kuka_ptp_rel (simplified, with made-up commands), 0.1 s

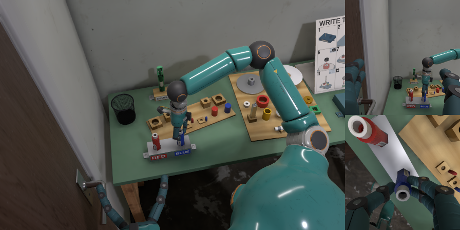R joints 149 51 -109 97 126 -74 131, 483 -59 116, 0 0 -100, 39 -92 0, 19, tips 0 -19 145, 12 16 146, -12 17 147. L joints -15 75 99 134 -55 41 -86, 317 295 428, 77 -63 11, -63 -78 -3, 126, tips 0 75 145, 12 -74 147, -12 -74 147. Torso joints 401. Base. Camera 11 456 1068, 45 -46 -77, -76 -65 -6

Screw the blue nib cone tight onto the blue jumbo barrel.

R: PTP_REL {A1 0.98, A2 -0.19, A3 -1.48, A4 -0.06, A5 1.10, A6 0.77, A7 10.19}
R: GRIP(4.2)
L: PTP_REL {A1 -0.05, A2 0.06, A3 0.00, A4 0.03, A5 -0.07, A6 -0.07, A7 0.07}
